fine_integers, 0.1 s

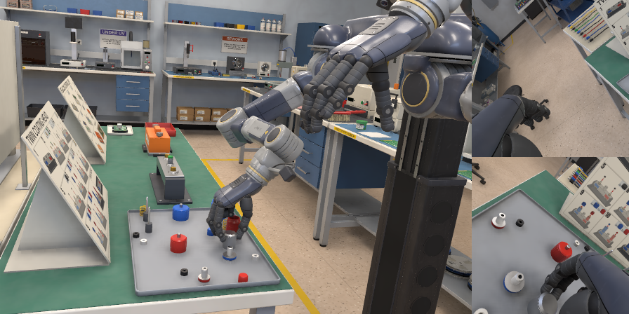R 396 20 896, 0 0 -100, 100 0 0, 23, tips 15 27 124, 24 65 125, 6 65 125, -10 40 62, -21 39 55. L 361 381 1226, 0 0 -100, -100 0 0, 96, tips 15 12 123, 21 -106 124, 4 -106 125, -13 -107 122, -28 -104 102. Base. Camera 664 867 1314, -29 -92 -26, -96 28 8
39591,1968,89589,-22200,-22166,19,2320,1528,2729,12434,2365,6549,12534,635,6549,12502,-954,4047,6179,-2059,3909,5542,36146,38125,122586,22156,-22253,-49,9600,1509,1201,12308,2107,-10568,12422,400,-10622,12529,-1251,-10690,12154,-2811,-10439,10221,0,0,0

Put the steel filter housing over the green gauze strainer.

39584,1961,89599,-22201,-22166,24,865,1528,3729,12134,2312,6089,12428,625,6001,12323,-954,4047,5879,-1984,3890,5410,36133,38114,122591,22162,-22260,-72,9600,1509,1201,12308,2107,-10566,12423,400,-10620,12530,-1251,-10690,12154,-2811,-10438,10221,6,0,-1
